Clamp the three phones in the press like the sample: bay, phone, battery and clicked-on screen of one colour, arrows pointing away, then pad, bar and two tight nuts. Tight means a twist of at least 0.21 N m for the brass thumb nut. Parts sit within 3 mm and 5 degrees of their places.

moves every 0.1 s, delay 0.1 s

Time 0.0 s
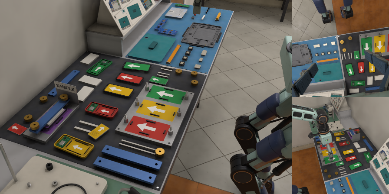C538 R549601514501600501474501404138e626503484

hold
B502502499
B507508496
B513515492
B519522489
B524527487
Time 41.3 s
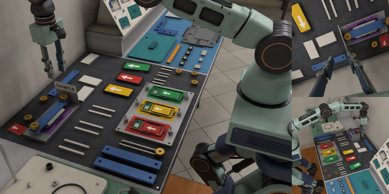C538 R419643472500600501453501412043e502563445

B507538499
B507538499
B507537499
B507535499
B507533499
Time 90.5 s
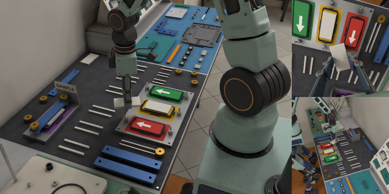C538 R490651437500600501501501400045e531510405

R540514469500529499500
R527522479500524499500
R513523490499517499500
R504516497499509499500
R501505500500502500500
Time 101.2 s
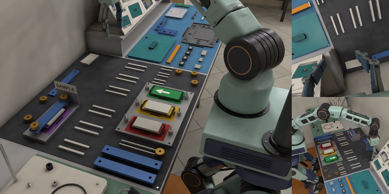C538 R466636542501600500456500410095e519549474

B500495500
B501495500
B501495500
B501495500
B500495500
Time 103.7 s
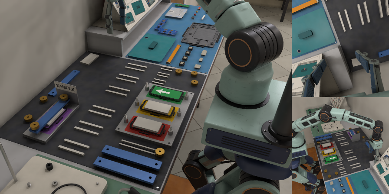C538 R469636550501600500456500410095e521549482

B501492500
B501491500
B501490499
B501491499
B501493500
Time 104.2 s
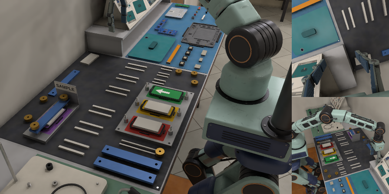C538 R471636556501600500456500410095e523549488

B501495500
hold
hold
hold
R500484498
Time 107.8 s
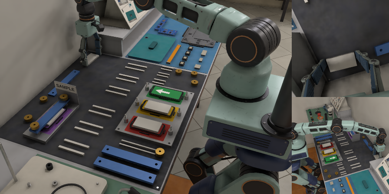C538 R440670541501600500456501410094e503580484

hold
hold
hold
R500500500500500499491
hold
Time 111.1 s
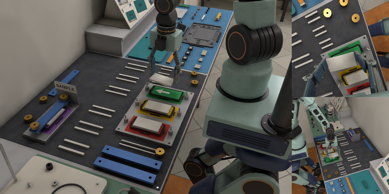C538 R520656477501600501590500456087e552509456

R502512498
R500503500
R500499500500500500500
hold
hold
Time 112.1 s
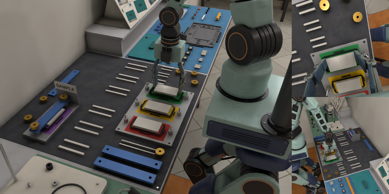C538 R521664475501600501593499463087e547512461

hold
R500501500
hold
hold
R500501500500500500514
R500501500500500500511
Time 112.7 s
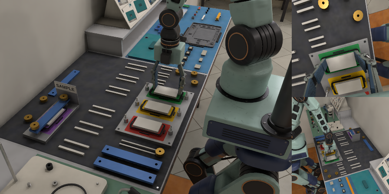C538 R521665475501600500593499463087e547512461

hold
hold
hold
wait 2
R500488500
R500476501
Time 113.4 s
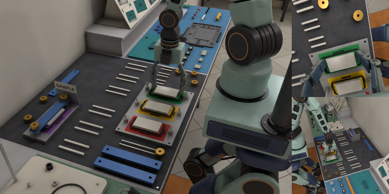C538 R521664475501600500593499463098e549511460

R497468503
R492465507501499500460
R484463514506498495460
R477462522510496490460
R470465529513495488460
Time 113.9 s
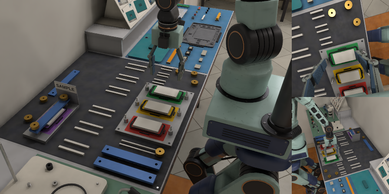C538 R518648479504600505593498464087e556505449

R468471533514495488460
R466476536514495487472
R464478539514495487500e468515522
R465482539514495488500e466519522
R465484541515495488500
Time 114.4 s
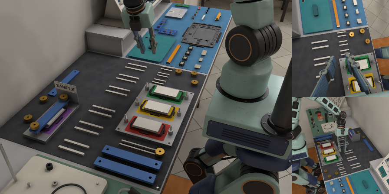C538 R499631499526591532594483471032e541511454

R465487541515495487500
R465488542515494487500
R465490545515494488500
R467491546515494488500
R468493547515494488500
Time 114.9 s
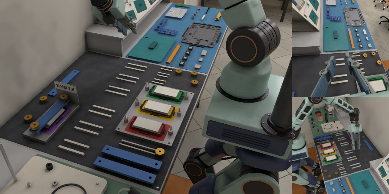C538 R480623522541571557591468473032e519527462

R470495547515494488500
R473496549516494488500
R476498550516494488500
R481501553515494487500
R488504552514494488500e480546512
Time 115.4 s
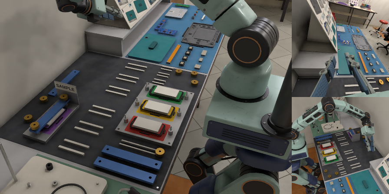C538 R466621545549546574585457471032e503546465

R497505543511495492500
R503506531507496495500
R504503517
hold
hold
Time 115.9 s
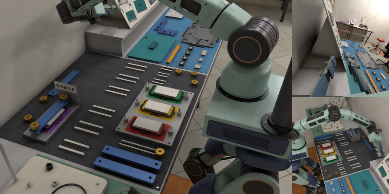C538 R464622564549527583581450468032e498561470

R499501500
hold
R501501502
R505501509501500500500
R509501517
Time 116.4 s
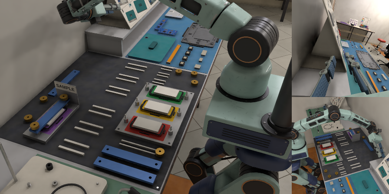C538 R464623565548527583581450469032e498562471

R511502520
R511504519500500499500
R509504515
R506503510
R503501505
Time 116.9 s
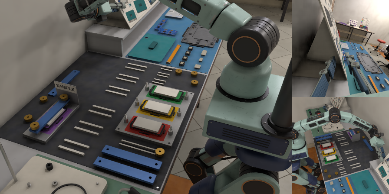C538 R469624574549526583580449468032e500564474

R501501502
hold
hold
R500500500500500500468
hold
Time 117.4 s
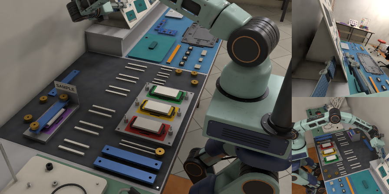C538 R470624575549526583580449468032e500564475

hold
hold
hold
hold
hold
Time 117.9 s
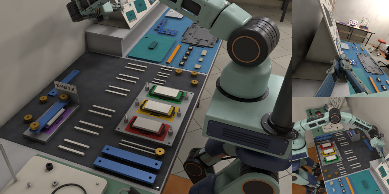C538 R470624575549526583580450468002e500564475

hold
R499500496
R498500492
R496500486
R494500483
R493500480
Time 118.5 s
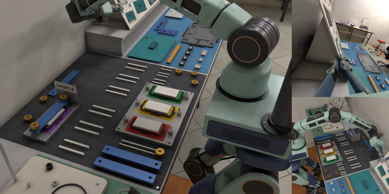C538 R469624571549526584580450468002e499562472

R492500479
R492500478e497497493
R491500479
R493500482
R494500486
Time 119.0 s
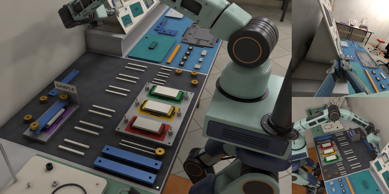C538 R465624561549526584581450468002e497560469

R496501490
R498501494
hold
hold
hold
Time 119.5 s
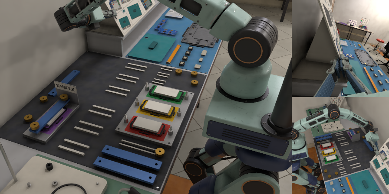C538 R463625556549525583580450468002e496560466

R500501500500500500518
hold
hold
hold
hold
hold
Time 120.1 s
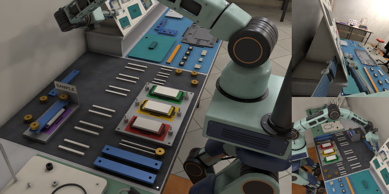C538 R463625556549525583580450468024e496560466

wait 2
R496497494
R491495486
R488494480
R487494476499501501520
R488497470494502505500
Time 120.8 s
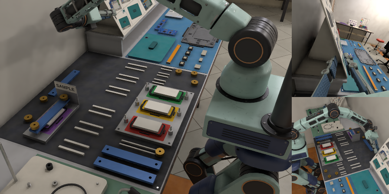C538 R460623550549526583581450468024e495559462

R490501464489504509500
R489504458485506513500e509481499
R485508453483507516500
R481512451481507517500
R477515452480507517500
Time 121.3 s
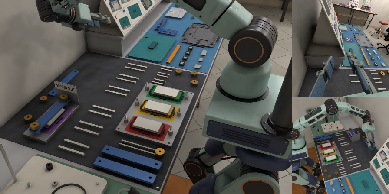C538 R454624531547551572587460472044e497551461

R474519455480507517500
R472523459481507517500
R471527464481507517500
R469530468480507517500
R467534473480507518500
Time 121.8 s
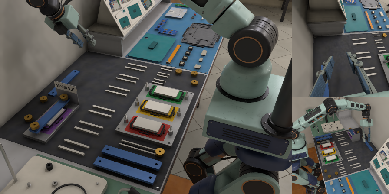C538 R440635507533584543593478472044e499550463

R467537478481507518500e504519523
R468540485481507518500
R469541491481507517500
R475535496487504512500
R483527499494502507500
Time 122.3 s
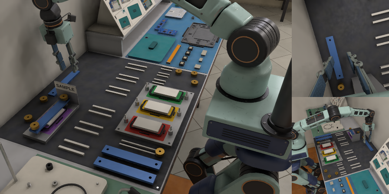C538 R423655496507600507593496464044e500561473

R491515500498501503500
hold
hold
hold
hold
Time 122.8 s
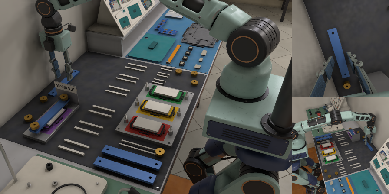C538 R418663496501600501593499463044e499568475

hold
R499500501
hold
hold
hold
R499507500500499500500
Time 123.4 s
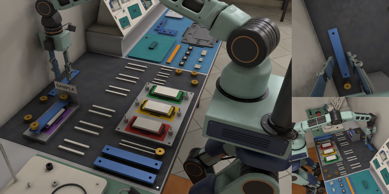C538 R418663496501600501593499463044e499568475

R499514500
R499516500
R500512500
R500506500
hold
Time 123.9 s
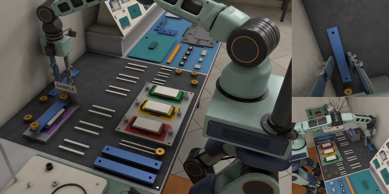C538 R418669496501600501593499464044e498572475

R500500500
hold
R500500500500500501478
hold
R500500500500500500500
hold
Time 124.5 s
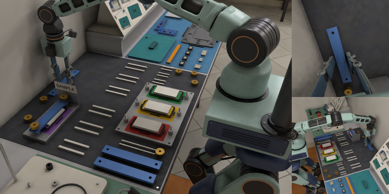C538 R418669496500600501593500464034e498571475

hold
hold
hold
R500500500500500500490
hold
hold
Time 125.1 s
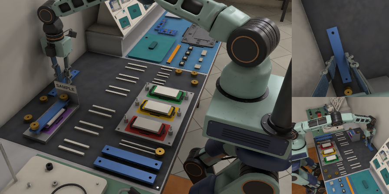C538 R418669496501600501593500464029e498571475

hold
hold
R506490499500503500500
R514480497500506500500
R531477493500513500500
R546484490500520500500
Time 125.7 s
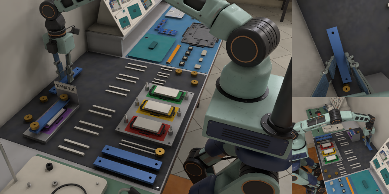C538 R424663494500600502589500454029e504560477

R554488489499523499500e536450505
R556488488499524499500e536455501
R556489488499524499500
R557489487499524499500
R555490488499523499500
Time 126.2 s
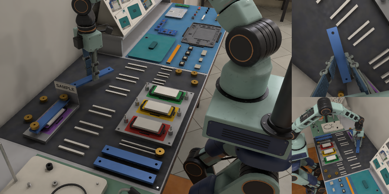C538 R451657489499600502564502423029e520538477

R554490488499523499500
R555490488499524498500
R555490488500524499500
R555490488500523499500
R555490489499523499500
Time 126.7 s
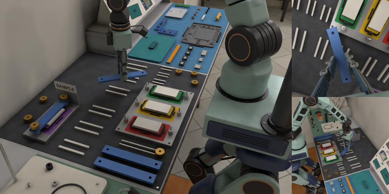C538 R481652482499600502524502403029e537519466

R555491489499524499500
R554493489500523499500
R554497488500523499500
R552503489499522499500
R538512493499518499500
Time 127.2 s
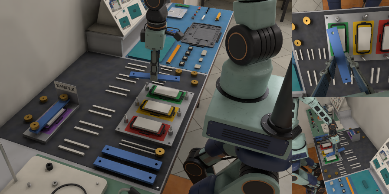C538 R514650475500600501476501403029e554506449

R521517496500513499500
R509512498500507499500
hold
R500500500
hold
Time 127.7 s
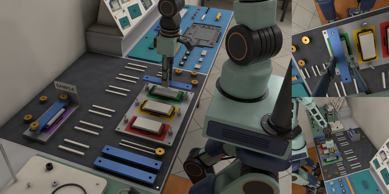C538 R520654474500600501464501407029e553507451

hold
R500503497
R501506495499500500500
R501505497
R500504500
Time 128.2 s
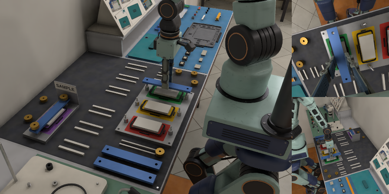C538 R520656473501600500464501407029e552507452

R499504500
R499505500
hold
hold
hold
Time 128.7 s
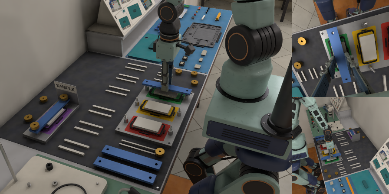C538 R520658473501600500464500407029e550508454

R500504500
R500508500
R500508500
R501506500
R500503500
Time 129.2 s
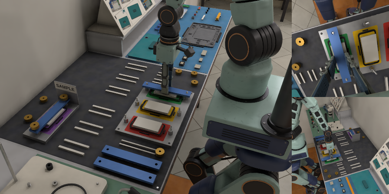C538 R520661473501600500464500407029e548510456

R500501500
hold
hold
R500501500500500500514
R500501500500500500511
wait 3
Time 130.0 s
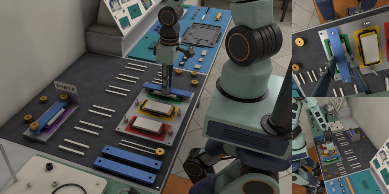C538 R520662473501600501464501407030e547510456

hold
hold
hold
R495491495
R488483489500500500497
R476486475e500494484
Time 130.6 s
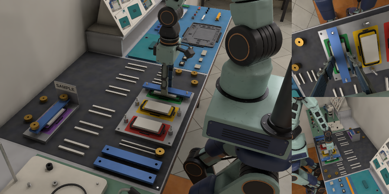C538 R519661472501600500464500407040e548509455

R467496462e486499488
R467501454
R471502450
R477502447
R480502445
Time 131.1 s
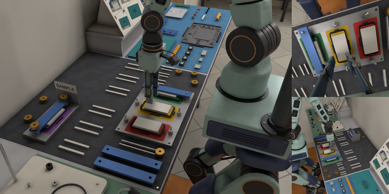C538 R504657452501600502464502407037e541508445

R486502443
R491503442498500500500
R490503442
R486503445
R482503447
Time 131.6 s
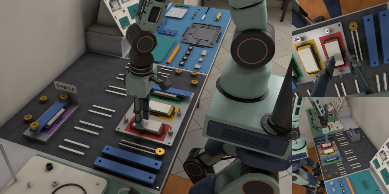C538 R496658421501600501464501407037e532509432

R478503445
R477503446
R478503448e479513481
R483504461
R488505473
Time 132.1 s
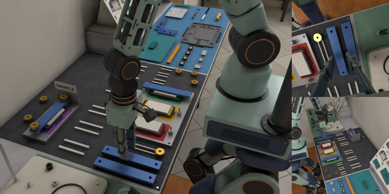C538 R485660393501600501464501407037e521515419

R494504487
R498502496
hold
hold
R497506501
